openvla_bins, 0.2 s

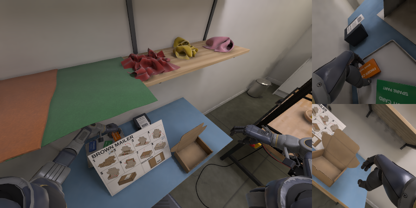R 449 186 580, -26 46 85, -62 -75 22, 36, tips 14 21 124, 23 72 125, 7 72 125, -10 40 66, -21 39 59. L -323 249 842, -2 69 73, -80 42 -42, 31, tips 15 -13 124, 15 -75 125, 6 -43 68, -10 -40 61, -21 -40 55. Base. Head 0 45. Camera 1592, 0 -71 -71

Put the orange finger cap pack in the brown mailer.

128 128 128 128 128 128 95 128 128 128 128 128 128 128 128 128 128 128 128 128 128 128 128 125 126 128 128 128 42 128 128 128 128 128 128 128 128 127 128 128 127 128 128 127 128 128 128 128 128
